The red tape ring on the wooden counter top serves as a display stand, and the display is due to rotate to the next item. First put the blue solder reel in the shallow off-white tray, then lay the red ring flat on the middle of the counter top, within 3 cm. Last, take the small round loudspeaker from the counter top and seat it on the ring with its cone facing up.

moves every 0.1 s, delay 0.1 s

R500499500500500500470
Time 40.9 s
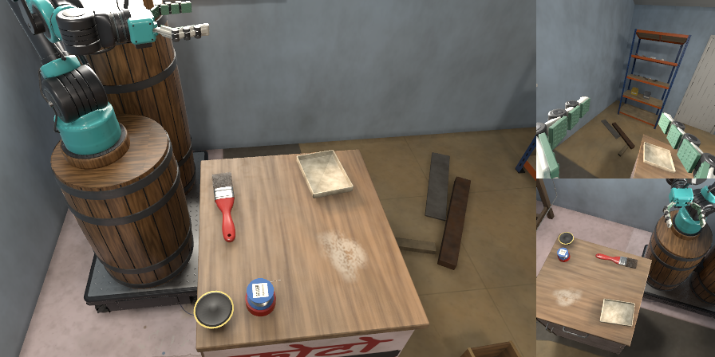C546 R463594467590507542542501409116

R501503493500501501500
R504510482499502502500
R506516470499503504500
R508521461499505505500
R509524457499506506500
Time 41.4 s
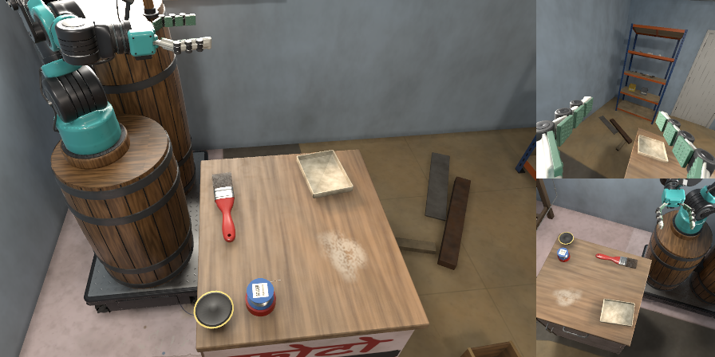C546 R465601455592511538538502407097

R509524456499506506500
R508524455498506506500
R508524455498506507500
R509524456498505507500
R509524456498505506500
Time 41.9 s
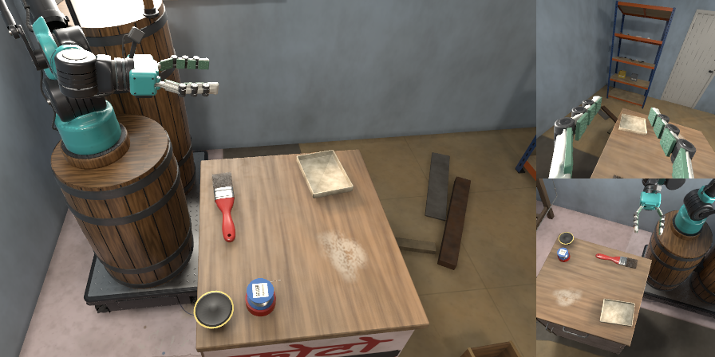C546 R469613433593521529529504404086

R508523455499506506500
R507523455499506507500
R508524456498506507500
R508524456498506506500
R508523456499506506500
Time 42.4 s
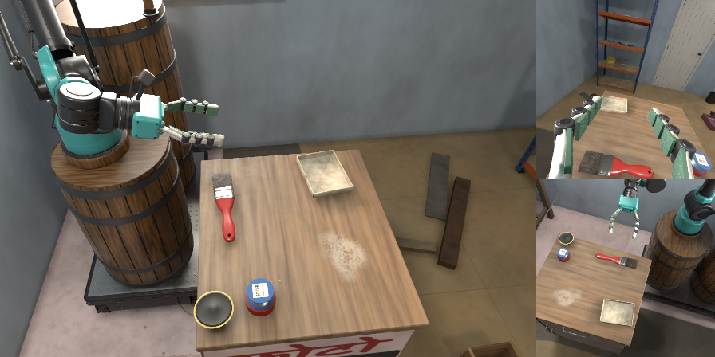C546 R474627408593532519518504402086

R508523456499506506500
R508524456498506506500
R507524455498506506500
R507523455499506506500
R508523456499505506500
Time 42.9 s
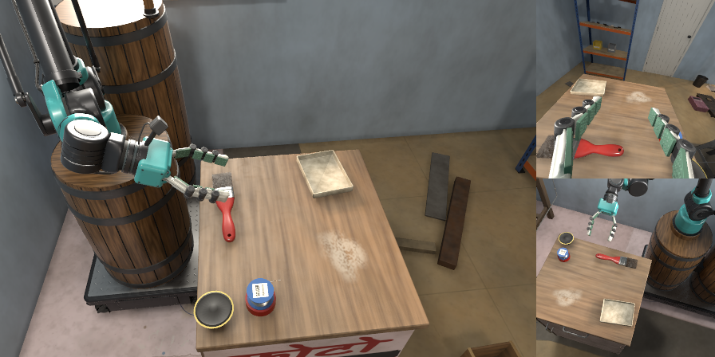C546 R478641382591541508508504400086

R508523457498505506500
R507523456498506506500
R507523456498506506500
R507523456499506506500
R507520461499506505500
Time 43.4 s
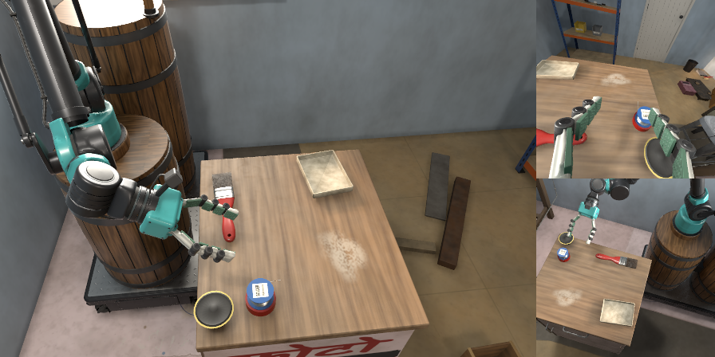C546 R483655357586551499498502400086

R505516468499504504500
R503511478499503503500
R502507486499502502500
R501502494
R500499499
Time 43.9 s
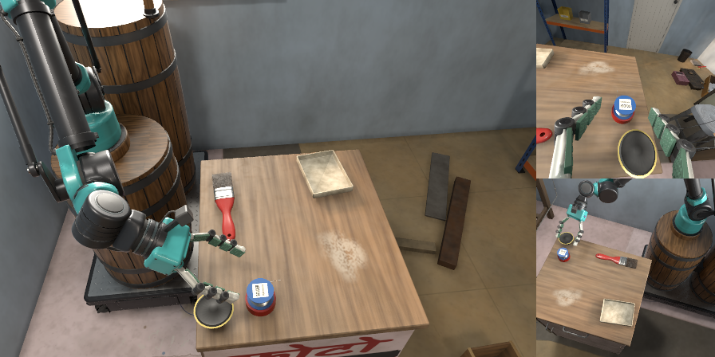C546 R485663343583556494492500400086

hold
hold
R499499501500501500500
hold
R505504500
R513512500
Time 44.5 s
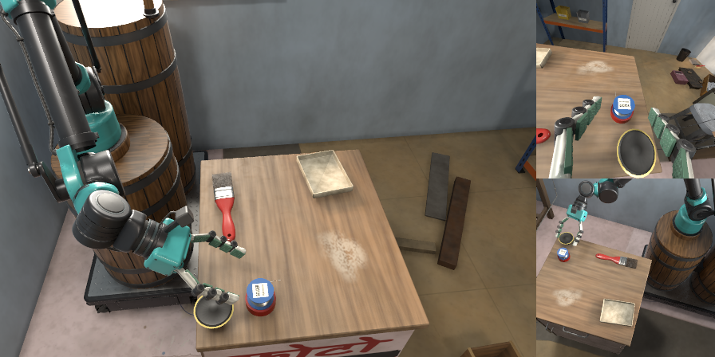C546 R485663343583556493491500400086

R518519499
R521522499
R519520499
R514515500
R507508500
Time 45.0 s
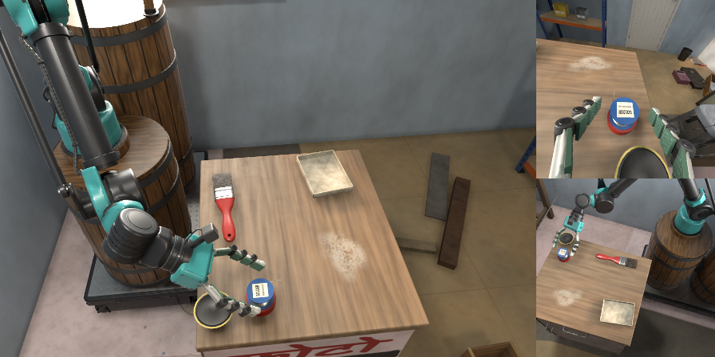C546 R495674342583556493491500400086

hold
hold
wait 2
R500498501
R499497501
R499496501
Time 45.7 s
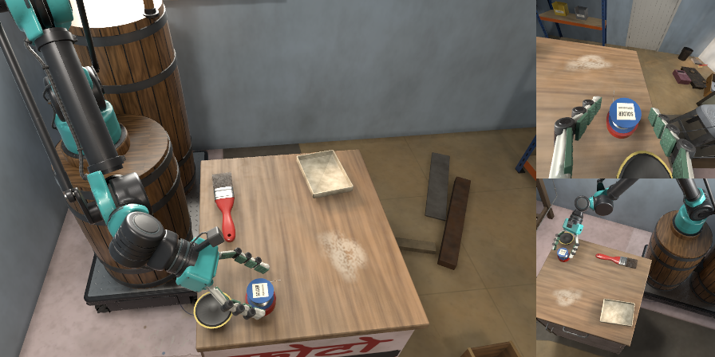C546 R497676342582556493491500400086

R499497501
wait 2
R499498501499500500460
R499498501499500500460
R500498501500500500460
hold
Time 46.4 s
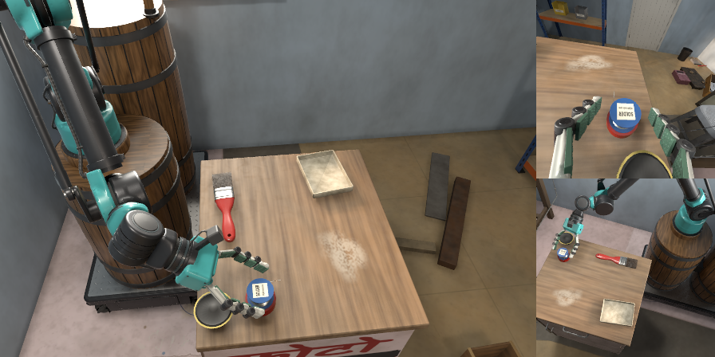C546 R496675342582556492491500400086

hold
R499499500500500500460
R499499500500500500468
hold
R499498501
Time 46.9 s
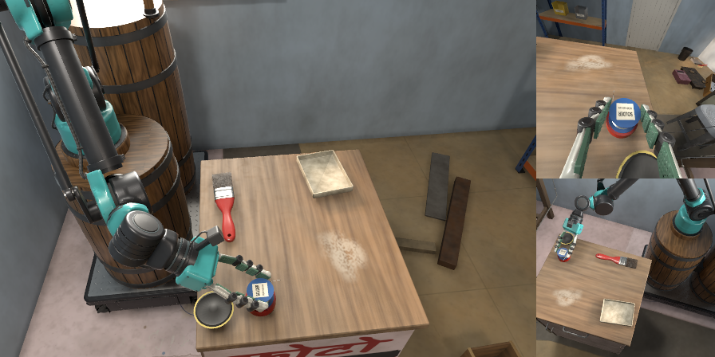C546 R497675342582556493491500400052

hold
hold
hold
R502484506
R505471513
R511472527500499500500
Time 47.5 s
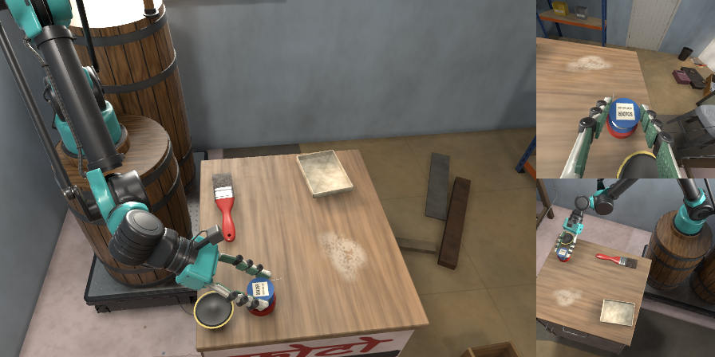C546 R497673343582556493491500400051

R517479540500498499500
R520487547500498499500
R521494550500498500500
R522498550500497500500
R521498550
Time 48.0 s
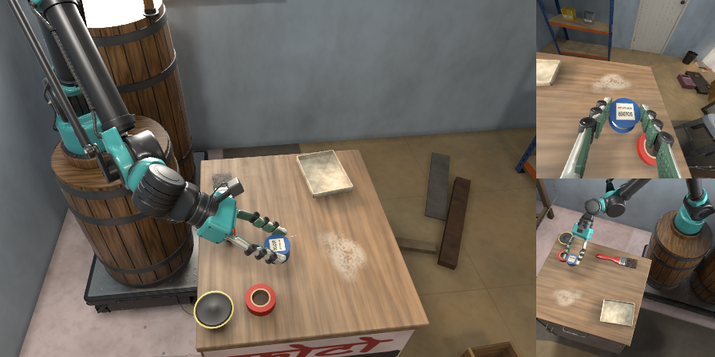C546 R506664364582556495493500400051

R521498549500498499500
R521498550500497499500
R521498550500497500500
R521498550500497500500
R521498549
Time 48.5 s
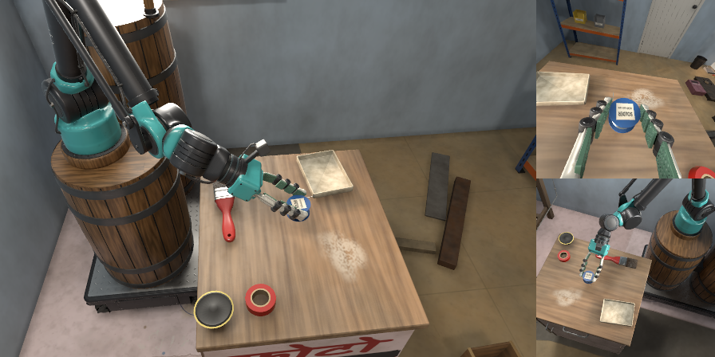C546 R519664391583556498498500400051

R521498549501498500500
R521498550501497500500
R521499550500497499500
R520502549500497499500
R519506545
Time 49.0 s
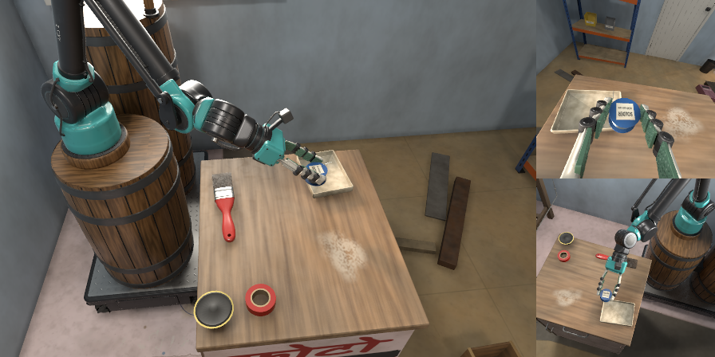C546 R531664419583556501502500400051

R515513534500498500500
R509517523
R503514511
R500508504
hold
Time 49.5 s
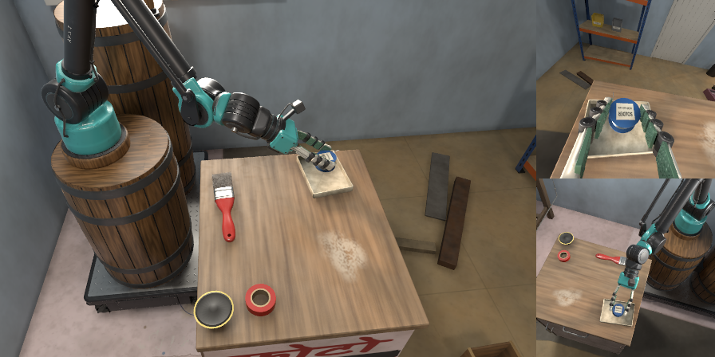C546 R539672435583556503504499400051

R499499500
hold
hold
R499507500
R499514500
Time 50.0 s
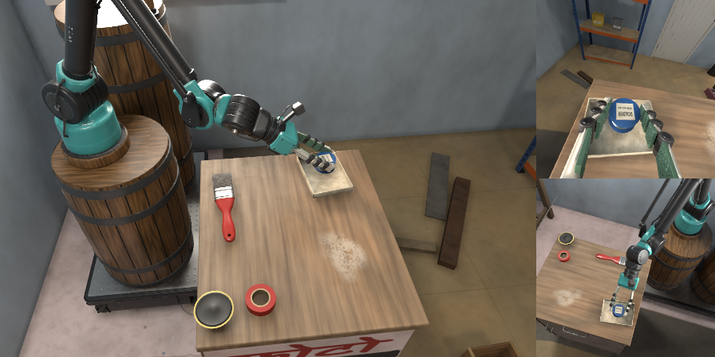C546 R539673435583556503504500400051

R499514500
R498510500
hold
hold
hold
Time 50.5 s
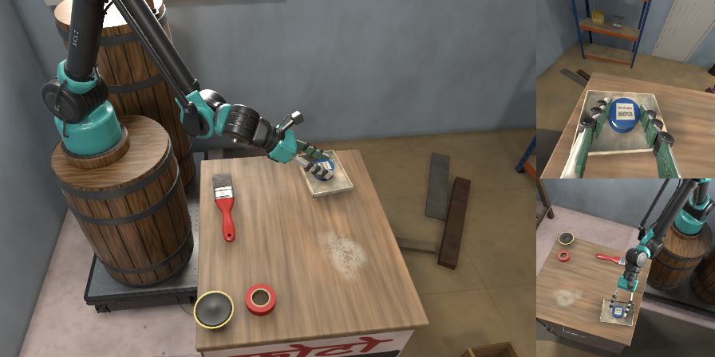C546 R538679435583556504504500400051

R500499501500500500528
hold
hold
hold
hold
hold
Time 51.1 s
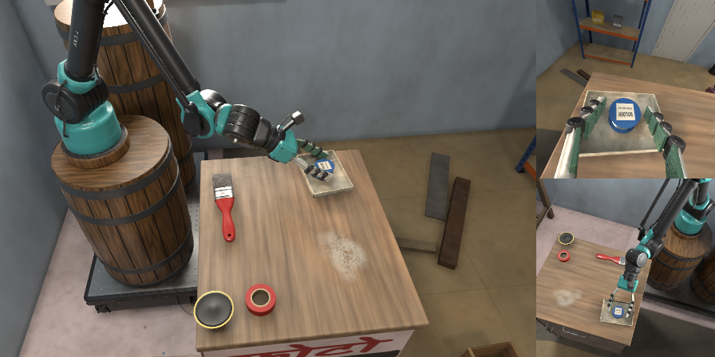C546 R539679435583556504504500400078

hold
hold
R490486497
R481474493
R472471484
R469474473500500500515
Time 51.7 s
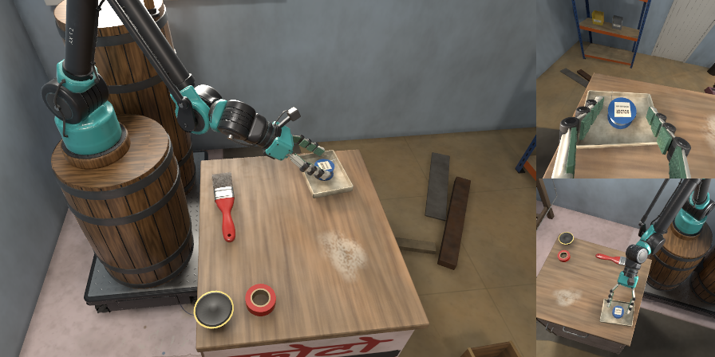C546 R535674433583556504504500400079

R470482463500501501500
R473492456
R475499452500501500500
R476501451500501501500
R477502452500502501500
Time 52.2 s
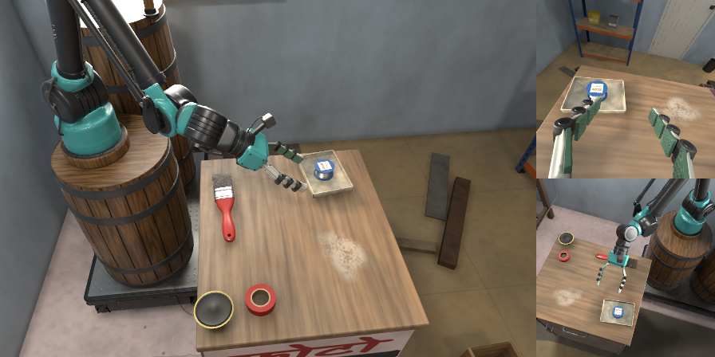C546 R519667412582557503504500400092

R477502452500502501500
R477502452
R476501451499501502500
R476501452499502502500
R477502452
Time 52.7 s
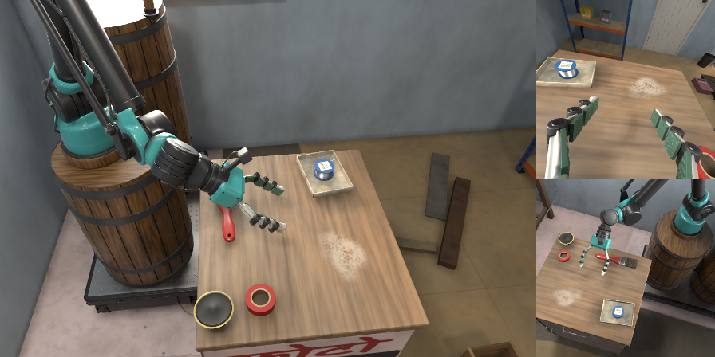C546 R506668385581559502502501400094

R477502452500501501500
R476502452500501502500
R476502453499502502500
R478501454
R481501460
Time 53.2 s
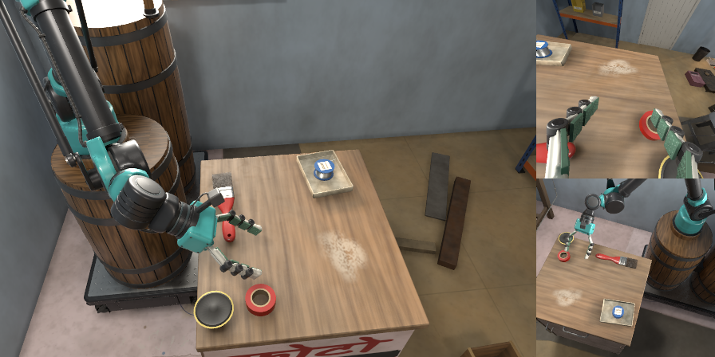C546 R493670358579561500500500400094

R484500468500501501500
R489500479
R494499489
R498498496
hold
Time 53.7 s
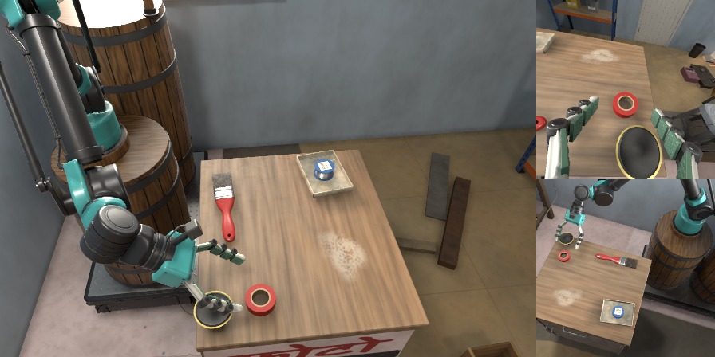C546 R486671343579562499499500400094

hold
R499499501
hold
hold
R508506500
R516515500
